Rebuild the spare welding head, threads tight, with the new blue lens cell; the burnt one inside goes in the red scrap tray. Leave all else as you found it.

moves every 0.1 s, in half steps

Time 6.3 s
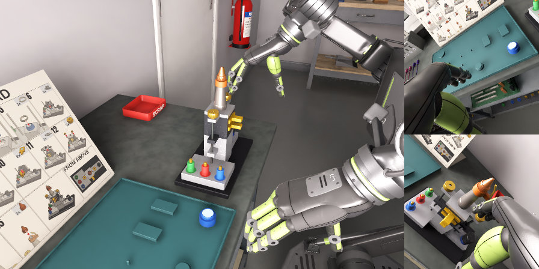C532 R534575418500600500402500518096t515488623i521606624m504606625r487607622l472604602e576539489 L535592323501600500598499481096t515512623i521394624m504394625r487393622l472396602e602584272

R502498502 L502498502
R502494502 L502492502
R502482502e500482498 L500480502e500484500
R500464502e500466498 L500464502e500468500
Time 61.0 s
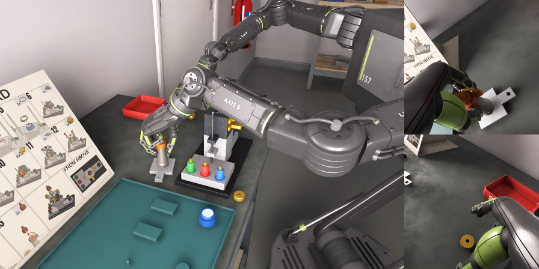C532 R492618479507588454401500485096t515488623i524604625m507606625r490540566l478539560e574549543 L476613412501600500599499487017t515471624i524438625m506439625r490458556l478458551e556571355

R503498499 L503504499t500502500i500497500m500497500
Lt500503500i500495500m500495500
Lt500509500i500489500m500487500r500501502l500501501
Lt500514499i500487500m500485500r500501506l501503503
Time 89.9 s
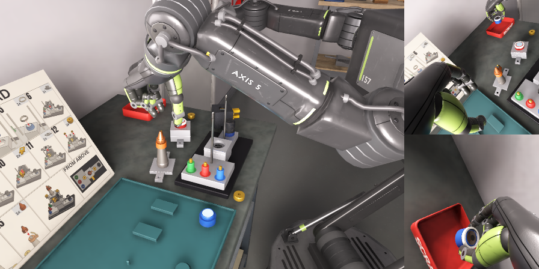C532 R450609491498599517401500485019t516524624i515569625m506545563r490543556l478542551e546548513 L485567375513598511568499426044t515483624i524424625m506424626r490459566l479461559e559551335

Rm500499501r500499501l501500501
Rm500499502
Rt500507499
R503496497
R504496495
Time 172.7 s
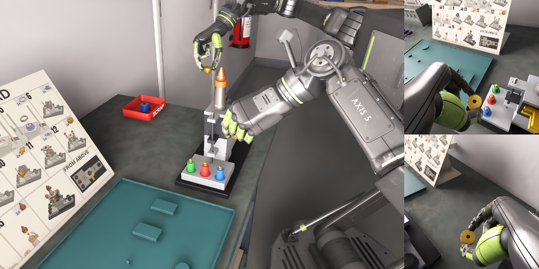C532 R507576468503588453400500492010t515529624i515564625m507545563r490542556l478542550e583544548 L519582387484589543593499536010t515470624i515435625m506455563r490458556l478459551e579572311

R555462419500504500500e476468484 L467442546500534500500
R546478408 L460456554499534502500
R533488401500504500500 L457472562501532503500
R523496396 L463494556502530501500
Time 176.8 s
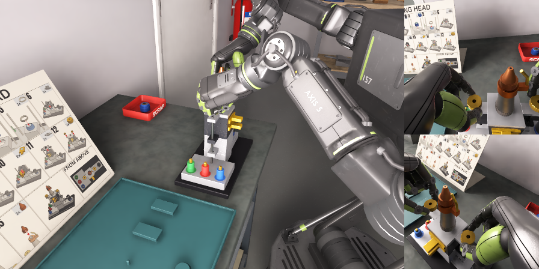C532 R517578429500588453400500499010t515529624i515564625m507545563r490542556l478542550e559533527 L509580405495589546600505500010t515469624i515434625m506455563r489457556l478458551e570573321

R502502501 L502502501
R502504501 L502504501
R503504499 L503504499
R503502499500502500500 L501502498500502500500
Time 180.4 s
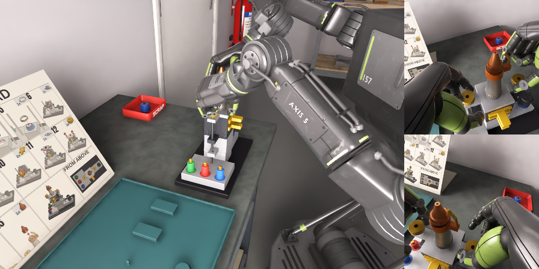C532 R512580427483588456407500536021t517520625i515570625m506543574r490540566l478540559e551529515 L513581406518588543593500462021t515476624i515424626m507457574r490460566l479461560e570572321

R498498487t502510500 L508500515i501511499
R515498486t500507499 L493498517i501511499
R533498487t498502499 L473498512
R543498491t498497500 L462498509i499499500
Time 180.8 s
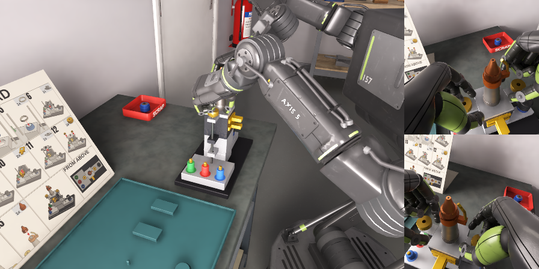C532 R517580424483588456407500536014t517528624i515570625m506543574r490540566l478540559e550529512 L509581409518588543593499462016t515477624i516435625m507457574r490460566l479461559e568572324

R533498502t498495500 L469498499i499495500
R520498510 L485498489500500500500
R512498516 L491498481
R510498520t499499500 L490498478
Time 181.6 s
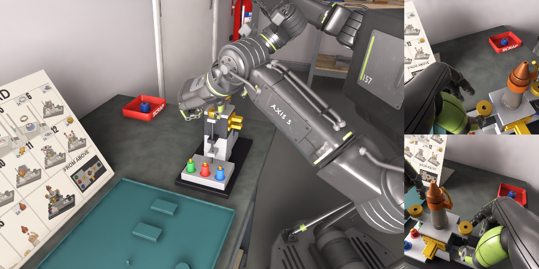C532 R522580430482588456407500536022t515523624i514576626m506543574r490540566l478540559e553529517 L503581403518588543593499462021t512480624i515430625m507456574r490460566l479461559e568571325

R507498513i501488499 L496496486t499489498
R494498513i501489498e511498512 L515498486t501493499
R473498512i501492499 L534498486t502500500
R462498509i499500500 L543498489t502504501e522502471
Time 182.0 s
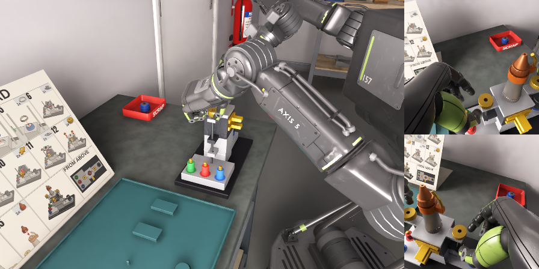C532 R519580433483588456407500536016t515523624i516564624m506543574r490540566l478540559e555529521 L507581400518588543593500462014t514472623i515430625m507456574r490460566l479461559e570572322

R469498499i499504501 L534498500
R485498489i500505501 L519498512
R491498482i500504500 L511498518
R492498479i500502500 L512498523t500501500
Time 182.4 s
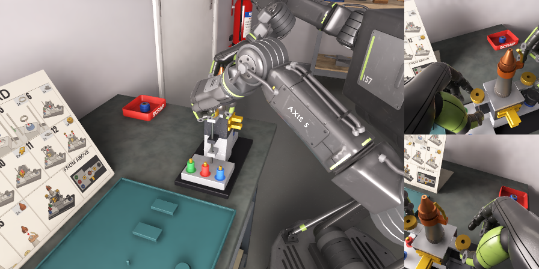C532 R515580430483588456407500536023t511519624i515569625m506543574r490540566l478540559e553529519 L510581402518588543593499463020t515476624i514425626m507456574r490460566l479461559e571572320

R491500481t505504500 L514498521
R488498484t506506500 L517500520i501506500
R486496485t505508500 L520500517i502509499
R485496487t504510499 L520500515i502511499
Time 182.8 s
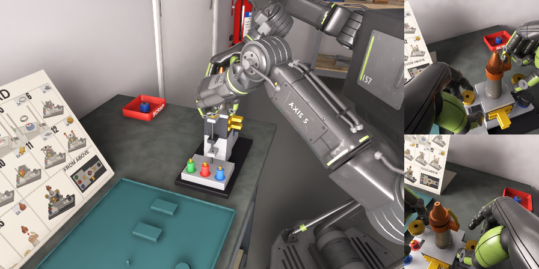C532 R512580427483588456407500536021t517521625i515570625m506543574r490540566l478540559e551529515 L513581406518588543593500462021t515476624i515423626m507456574r490460566l479461559e571572321

R498498487t501509499 L508498515i502512499
R515498486t500507499 L493498517i501511499
R534498486t498502500 L472498514i500507499
R543498491t498497500 L460498508i499499500
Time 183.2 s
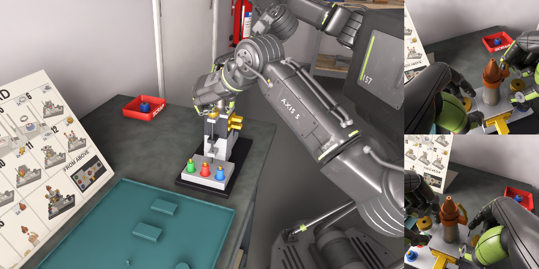C532 R516580424483588456407500536014t517528624i515570625m506543574r490540566l478540559e550529512 L509581409519588543593499462016t515476624i516435625m507456574r490460566l479461559e568572324

R533498502t498496500 L469498499i499495500
R519498512 L485498489
R514498517t499498500 L491498481t500499500
R513498519 L492498479t498498500
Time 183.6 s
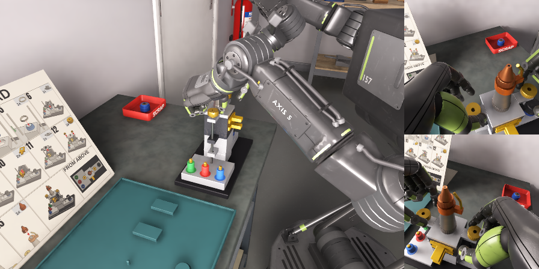C532 R520580426483588456407500536021t516524624i516575626m506543574r490540566l478540559e550528514 L506581407519588543592499462023t519481625i515430625m507456574r490460566l479461559e567571326

R515498519 L490498478t496495500
R515500519i499492499 L488498479t495493499
R519500514i500490498 L486498483t495490499
R519498512i500488498 L485498487t496488498
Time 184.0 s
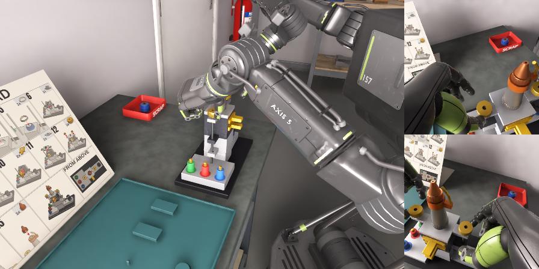C532 R522580430482588456407500536022t515523624i514576626m506543574r490540566l478540559e553529517 L503581403518588543593499462022t513480625i515430625m507456574r490460566l479461559e568571325

R507498513i501488498 L498498487t499488498
R496498513i501489499 L513496485
R493498508i501493499 Lt502500500
Ri500500501 L506498494t502504501
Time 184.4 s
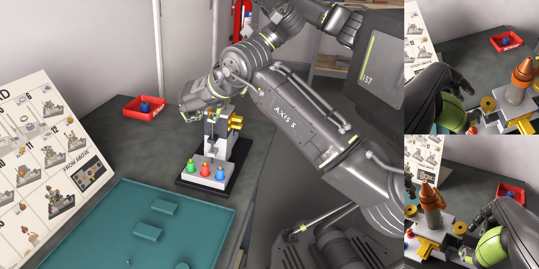C532 R522580432483588456407500536016t515523624i515565624m506543574r490540566l478540559e554530520 L504581401518588543593499462014t513472623i515430625m507456574r490460566l479461559e569571323

Ri500504501 Lt502505501
Ri500505501
hold
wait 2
L501496503
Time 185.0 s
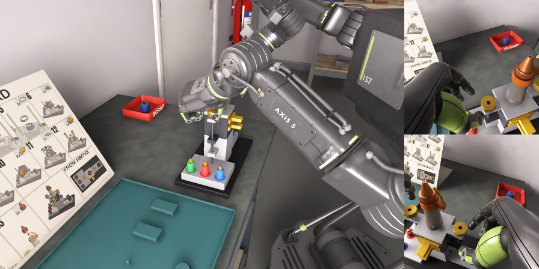C532 R522580432483588456407500536018t515523624i516570625m506543574r490540566l478540559e554530520 L504581401518588543593499462018t515476624i515430625m507456574r490460566l479461559e569571323

hold
L502498501
hold
hold
R482498505e504498501 L525498495
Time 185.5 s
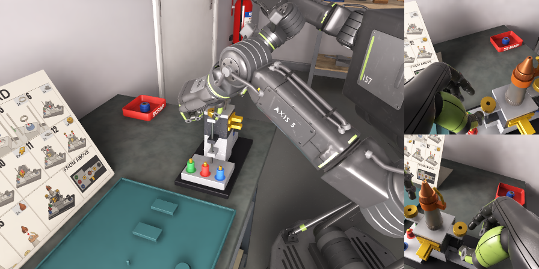C532 R521580432483588456407500536018t515523624i516570625m506543574r490540566l478540559e554530520 L504581401518588543593499462018t515476624i515430625m507456574r490460566l479461559e569571323

R463498505 L542498494
R469498499 L535498501
R485498487 L519498512
R493498483 L511498518
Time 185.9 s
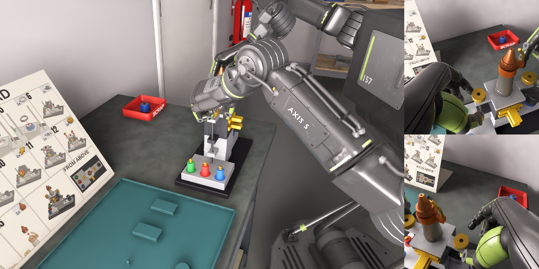C532 R516580431483588456407500536021t512521624i516570625m506543574r490540566l478540559e554530520 L510581402518588543593500463020t515476624i514427625m507456574r490460566l479461559e571572320

R491498481 L512500521
R490498480t504504500 L514500521i501505500
R489498482t505507500 L517500520
R486498485t505509500 L520498517i502509500
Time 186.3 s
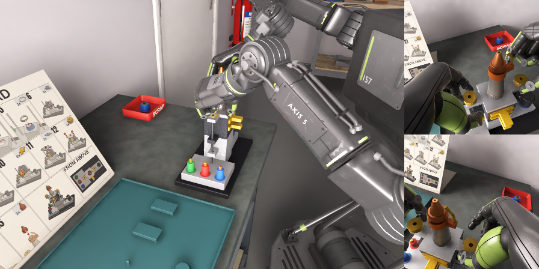C532 R514580427483588456407500536024t515518625i516570625m506543574r490540566l478540559e551529516 L512581405518588543593500463022t515476624i514423626m507456574r490460566l479461559e570573321

R487496489t504510500 L519498514i502511499
R498496487t501509499 L506500514i501512499
R515498486t499507499 L491500516i501510498
R533498488t498502499 L472498514
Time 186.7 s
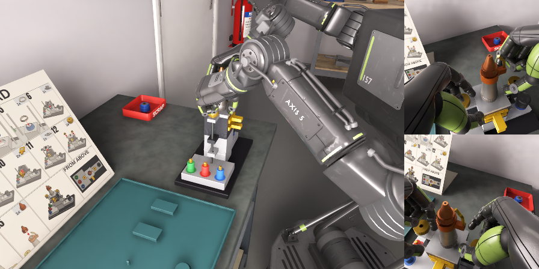C532 R514580425483588456407500536014t517528624i516570625m506543574r490540566l478540559e550529513 L512581409518588543593499462016t515476624i516435625m507456574r490460566l479461559e569573323

R543498491t498497500 L462498509i499498500
R534498500 L470498497i499495501e491490510
R520498510t499496500 L485498489i499495501
R512498516 L491498481
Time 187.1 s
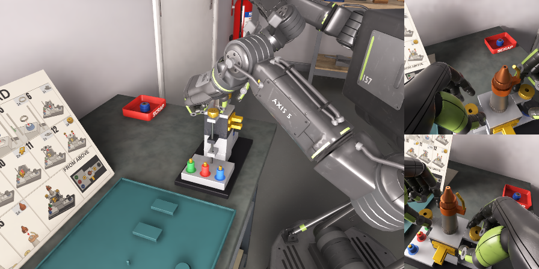C532 R520580425483588456407500536019t515524624i516573626m506543574r490540566l478540559e550528513 L506581408519588543592499462020t518479625i515431625m507456574r490460566l479461559e567571326

R510498520 L492498479i500498500
R514498521i499496499 L490496478t496496499
R517500520i499493499 L487496481t495494499
R519500514i499490499 L485496483t495491499
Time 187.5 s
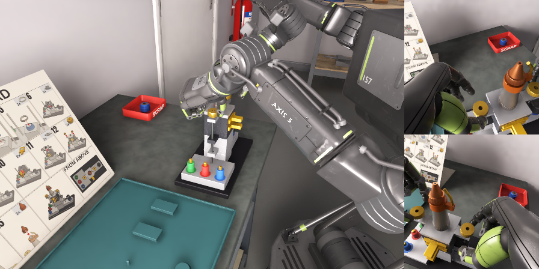C532 R522580429482588456407500536022t515523624i515577626m506543574r490540566l478540559e552529517 L504581404519588543593499462026t515484625i515430625m507456574r490460566l479461559e568571325

R517498512i500489498e510492509 L486498485t496489499
R507498513i500488498 L498498487t498488499
R493500515i501489498 L515498486t501491499
R473498512i501493499 L534498486t502496499
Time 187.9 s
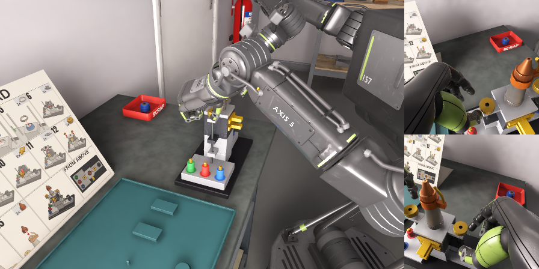C532 R521580432483588456407500536017t515523624i515566624m506543574r490540566l478540559e554529520 L504581401518588543593499462014t513472624i515430625m507456574r490460566l479461559e569571323

R460498506i500501500 L543498489t502503500
R469498499i500504501 L534498500t502505501
R485498489 L517498512t501505501
R493498483i500503501 L511498518
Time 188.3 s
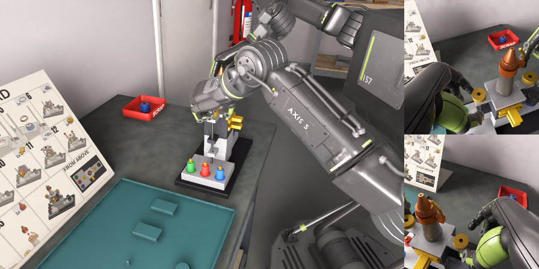C532 R516580432483588456407500536021t512521624i515569625m506543574r490540566l478540559e554530520 L510581402518588543593500463019t515476624i515426626m507456574r490460566l479461559e571572320

R492498479 L512498521
R490498480t504504500 L514498521i501505500
R487498481t505507500 L517498520i501507500
R486498485t505509500 L520498517i501509499
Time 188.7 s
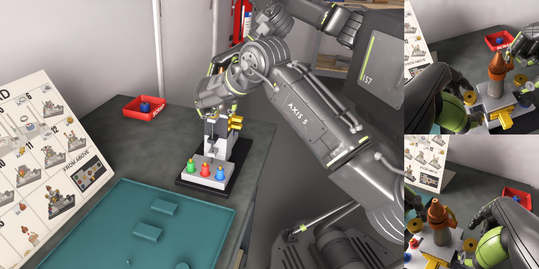C532 R513580427483588456407500536024t515518625i515570625m506543574r490540566l478540559e551530516 L512581405518588543593500463022t515477624i514423626m507456574r490460566l479461559e570572321

R487496489t503510500 L519500514i501511499
R499496489t501509500 L508500515i501512498
R515498486t499507499 L491498516i501511498
R534498486t499503499 L470498514
